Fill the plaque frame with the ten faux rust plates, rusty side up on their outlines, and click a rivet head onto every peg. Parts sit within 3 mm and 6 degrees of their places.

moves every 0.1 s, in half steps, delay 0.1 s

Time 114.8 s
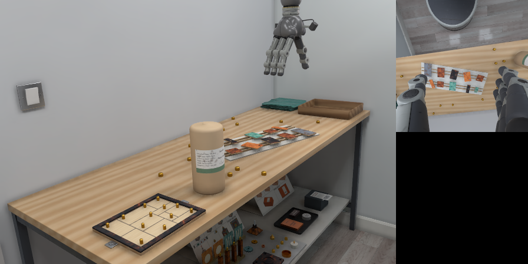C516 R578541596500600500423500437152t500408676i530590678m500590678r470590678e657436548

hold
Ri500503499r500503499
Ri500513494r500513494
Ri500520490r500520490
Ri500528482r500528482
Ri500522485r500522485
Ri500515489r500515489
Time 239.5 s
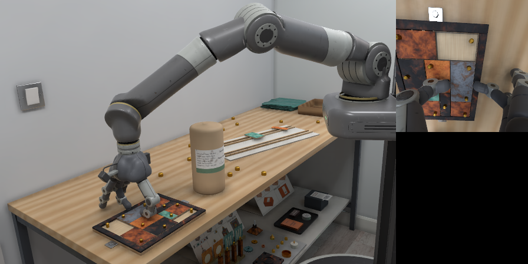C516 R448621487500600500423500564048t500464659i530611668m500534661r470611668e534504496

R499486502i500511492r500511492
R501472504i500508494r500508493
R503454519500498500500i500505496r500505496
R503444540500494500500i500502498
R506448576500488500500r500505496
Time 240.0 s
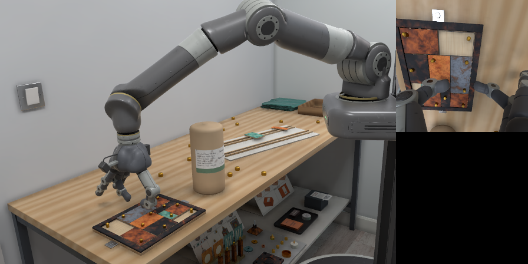C516 R448614490499600500422499563049t500462658i530623658m500535660r470621660e535500497

R509464608500482500500t500501500r500504496
R511480625499478498500i500501499r500502498
R513492630499476498500r500501499
R520500628500476500500
R527500626502476501500
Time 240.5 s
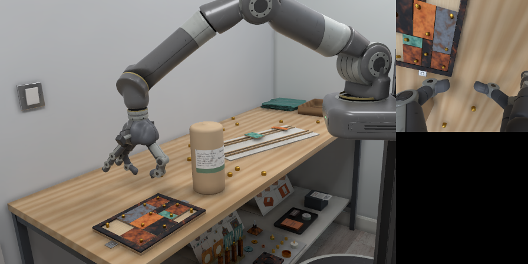C516 R452607525499600499411500545048t500463658i530625657m500535660r470625657e536486516

R536500624501476498500e506474560
R545500623501476498500
R554500619500476500500
R559498614500476500500
R567500610501476498500
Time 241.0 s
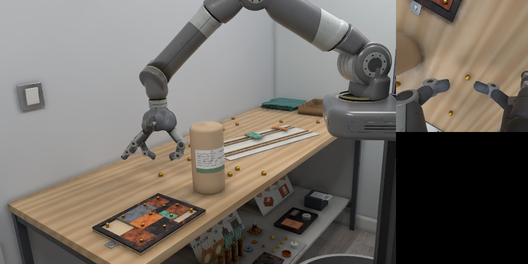C516 R463607555499600499403499525048t500463658i530625657m500535660r470625657e538479531

R574500608501474498500
R580500601500474500500
R585498598500476500500
R590500594501476498500
R593500590501476498500
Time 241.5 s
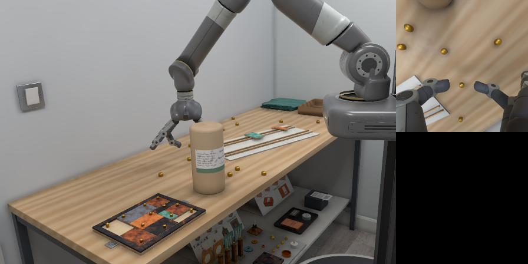C516 R484607584499600500400499500048t500463658i530625657m500535660r470625657e546470549

R596500589500476500500
R596500589500476500500
R594500589501476498500
R594500589501476498500
R594498589500476500500e544490550
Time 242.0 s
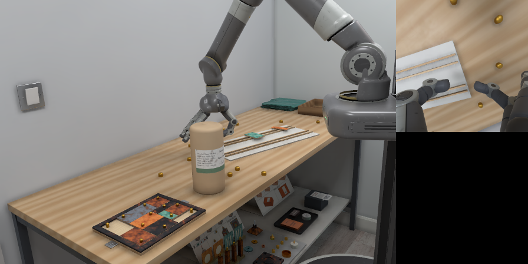C516 R511607608500600500403499476048t500463658i530625657m500535660r470625657e559463566

R597500590500476500500
R596500589501476498500
R594500589501476498500
R590502586501476498500
R587506581500478500500
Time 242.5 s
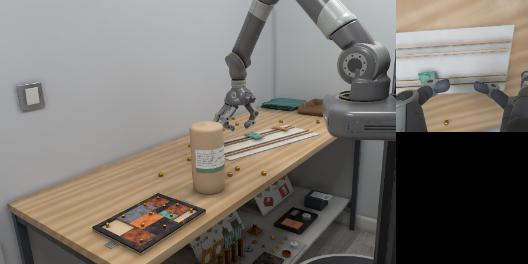C516 R537607633500600500411500454048t500463658i530625657m500535660r470625657e572462581

R578516572500480500500
R564524560500484500500
R539532538502490499500
R516532517502496499500
R503520503
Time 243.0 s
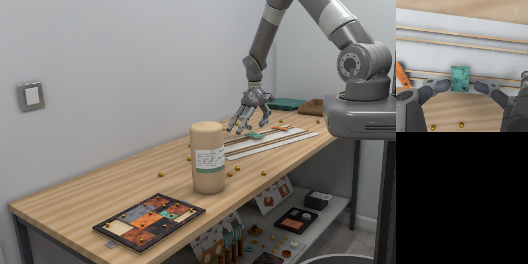C516 R554613648500600500419500441048t500463658i530625657m500535660r470625657e582466594

R500506500
hold
hold
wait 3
R501500498
hold
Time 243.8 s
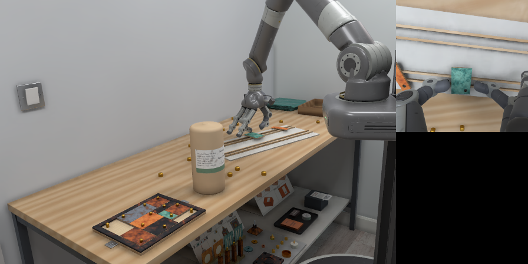C516 R554615649500600500419500441048t500463658i530625657m500535660r470625657e581467595

hold
hold
R502506501
R502512501
R500518500501498502500
R500520500
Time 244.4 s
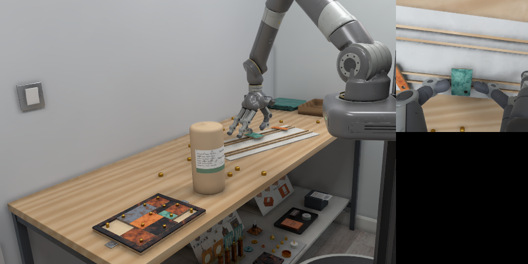C516 R554616648500600500419500441048t500463658i530625657m500535660r470625657e581468596

R502518501
R500514500
R500510500
R500506500
hold
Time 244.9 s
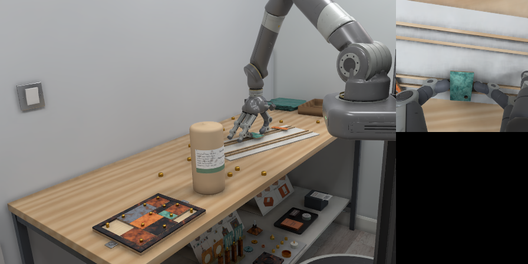C516 R554621649499600501420500440048t500463658i530625657m500535660r470625657e581470598

hold
Rt500504500m500496500
R500500500m500495500
R500502500
Rt500503500m500495500
Rt500503499i500499501m500498499r500499501
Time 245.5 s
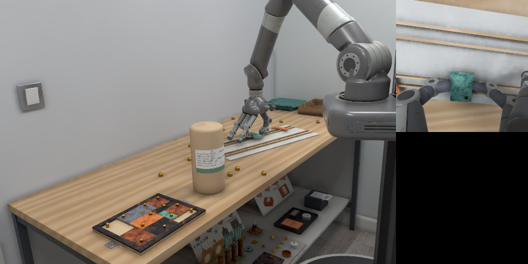C516 R554621649499600501420500440042t500466659i530625657m500531660r470625657e581471598

Ri500496504r500495504
Ri500494505m500498499r500494505
Ri500494505r500494505
Ri500497503r500495504
Ri500497502
hold
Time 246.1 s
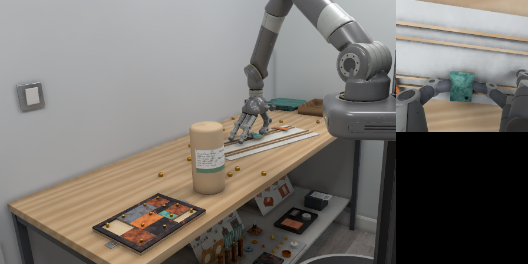C516 R554621649499600501420500440042t500466659i530619662m500531660r470618662e581471598

Rt500503499m500497499r500498501
R500498500i500497502r500497502
Ri500496503m500496499r500496503
R500496500i500496503r500496503
R500496500i500496503r500496503
R500490500
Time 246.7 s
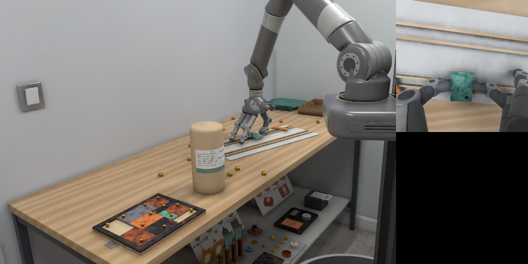C516 R554621649499600501420500440042t500466659i530612666m500531660r470613666e581470598

R501484498
R499474498
R492464492
R472452473
R451448451
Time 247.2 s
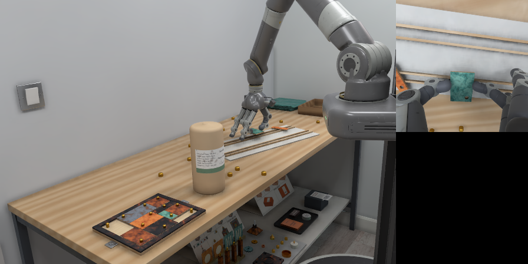C516 R553615648499600501420500441042t500466659i530611668m500531660r470611668e582467595

R432460431
R419476417
R414486414
R413492411
R413494411e454498448
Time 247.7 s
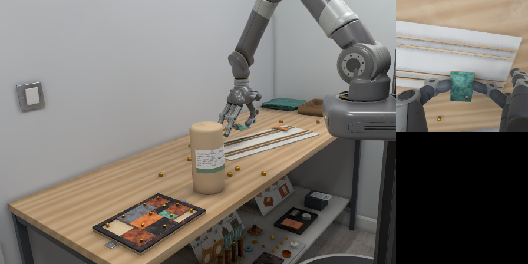C516 R535606629499600501420500441042t500466659i530610668m500531660r470611668e575460580

R413494411
R411494411
R413494411
R415494412
R412494413
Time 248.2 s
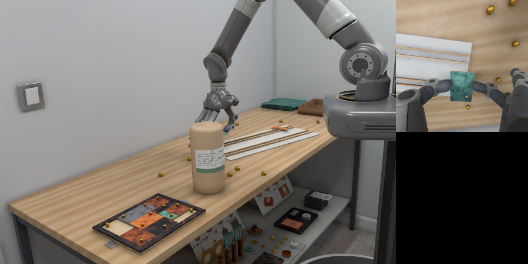C516 R510604604500600501420500441042t500466659i530610668m500531660r470611668e564460566

R413494411
R413494411
R413494411
R415494412
R415494410
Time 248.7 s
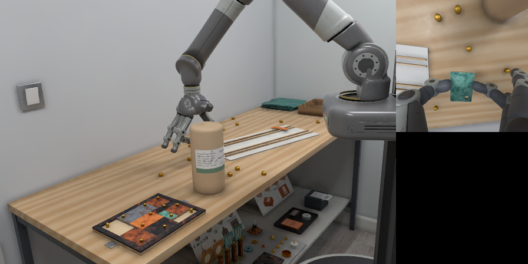C516 R486602580500600501420500441042t500466659i530610668m500531660r470611668e553465554

R418496406
R421496403499498502500
R424496400
R429498397499496502500
R434500394499494502500
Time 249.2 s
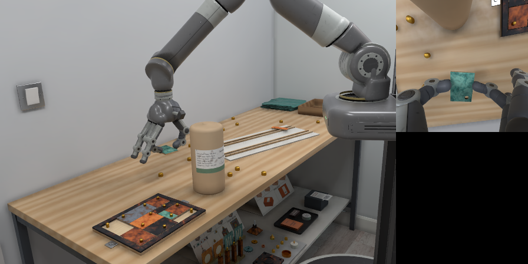C516 R462601550500600501420500440042t500466659i530610668m500531660r470611668e541475539

R441502392500494500500e471542442
R448504390500494500500
R454506383499492502500
R462506383499492502500
R473508380499490502500
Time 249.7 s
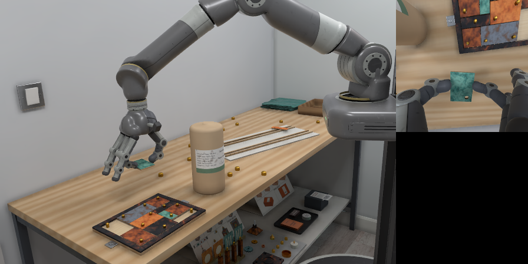C516 R448602523500600501424500435042t500466659i530610668m500531660r470611668e535485527

R480512378498488501500
R484512379498488499500
R487514382500488500500
R490520387499488502500
R491526398499490502500
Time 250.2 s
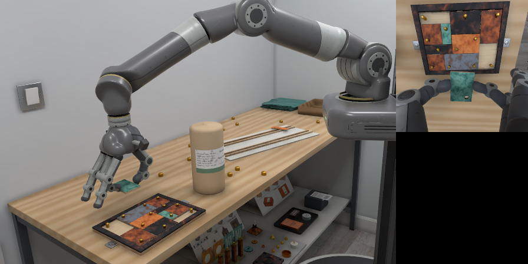C516 R442605489500600500431500428042t500466659i530610668m500531660r470611668e531498511

R492536419499492502500
R494544438498494501500
R497544466
R497536487
R499520498500498500500
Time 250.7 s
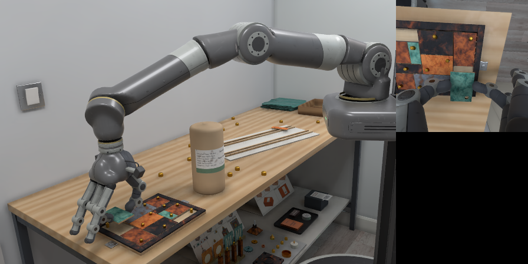C516 R441615469500600500436500423042t500466659i530610668m500531660r470611668e529514501

hold
hold
hold
hold
hold
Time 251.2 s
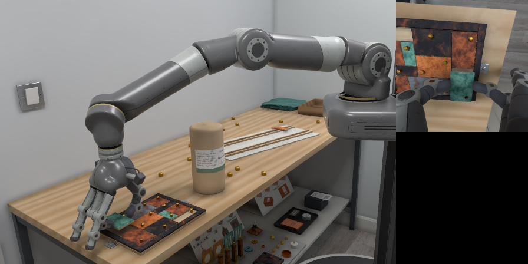C516 R441618469500600500437500423042t500466659i530610668m500531660r470611668e528517501

R500504500499502502500
R501508502498502501500
R501510502
R499512502
R501514498
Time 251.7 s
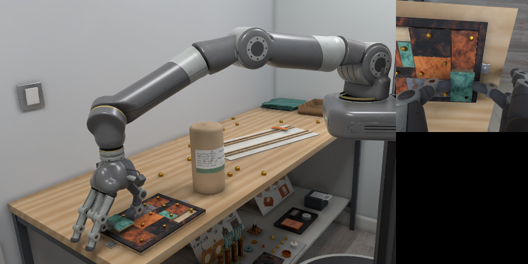C516 R441620469499600499436499423042t500466659i530610668m500531660r470611668e528516502

R500512500
hold
hold
hold
R502498501t500502499m500498500
Rt500499500m500499500
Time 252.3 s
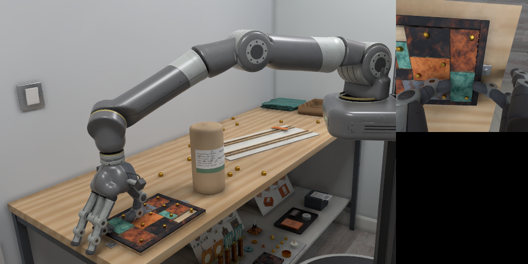C516 R441621469499600499436499423042t500466659i530610668m500531660r470611668e528518502

R500498500t500498500m500502500
Rt500497500m500503500
Rt500496500i500503498m500504500r500503498
Rt500497500i500508494r500508494
R500496500t500499500i500511492m500501500r500511492
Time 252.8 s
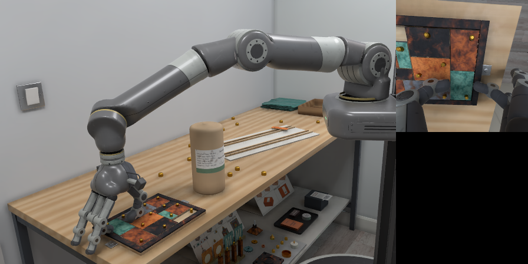C516 R441621469499600499436499423048t500464658i530612667m500534661r470612667e528518502

R500486500i500510492r500510492
R501472502i500507494
R506450514r500502498
R512434532t500504499i500503498m500496499r500503497
R522428562t500512499m500488499
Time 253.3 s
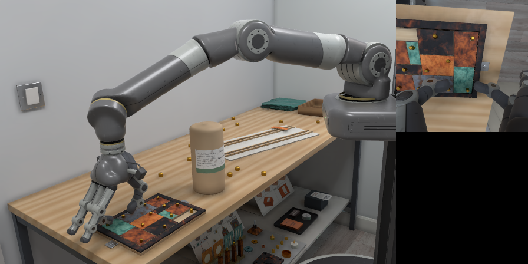C516 R441613471499600499436499423049t500463658i530624658m500535661r470620661e529512502

R533432590m500488500
R541442607t500507500m500495500
R545454614t500503500m500496500
R546462617501498498500t500502500
R550466618
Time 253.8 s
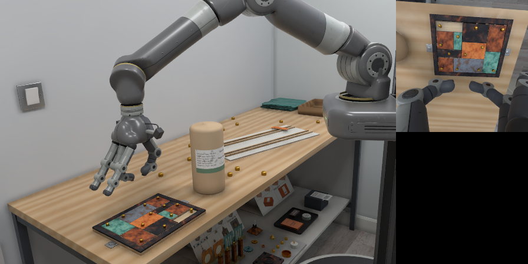C516 R451597497498600499436498423028t500473658i530623659m500524660r470620661e537484516

R554470617t500499499m500498499e540436549
R557474616t500500499i500499501m500496499r500501499
R558478612i500502498m500499500r500504496
R561482615502498499500t500502500i500499501m500498500r500502498
R566486614i500502498m500502501r500505496
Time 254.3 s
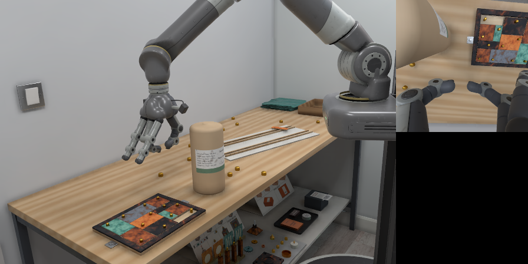C516 R467590529498600499437498422023t500474657i530623659m500521659r470619662e548467531

R569490611i500503497
R569494611i500503497
R571496609r500504496
R574500606501500498500i500504497r500503497
R579504603r500503497
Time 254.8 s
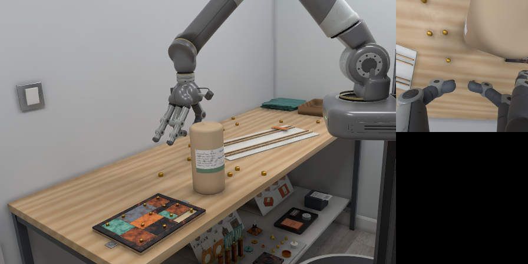C516 R486588560498600499438498422024t500475658i530622660m500522660r470622660e561456544

R579508603501498498500i500502498r500505496
R582510602
R583514598r500503497
R585516597
R585518597
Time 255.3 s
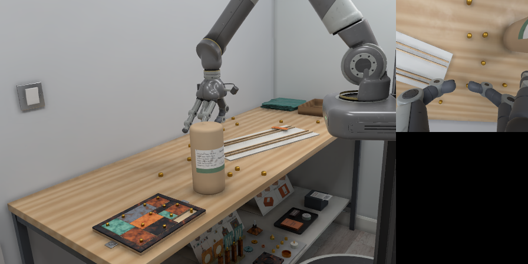C516 R509591588499600499439498421024t500475658i530625657m500522660r470625656e571452556

R585518597501498498500
R585518597e521502537
R586518595
R585518597
R585518597
